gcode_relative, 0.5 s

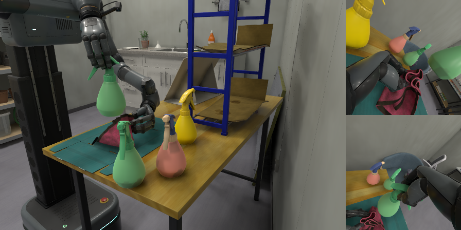R 540 -71 317, 9 12 -99, 74 -67 -2, 11, tips 17 29 123, 24 57 126, 6 55 125, -13 49 120. L 524 25 84, -11 -98 -16, -98 8 20, 2, tips 13 -29 123, 23 -47 124, 6 -48 125, -12 -45 120. Base. Camera 1148 -534 413, -58 75 -34, 79 61 -1

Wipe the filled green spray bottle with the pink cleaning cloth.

T1 G91 G1 X-1.7 Y-10.2 Z-2.8 A3.5 B-0.4 C-3.0 S0.0
T2 G91 G1 X0.0 Y0.0 Z0.0 A0.0 B0.0 C0.0 S0.0
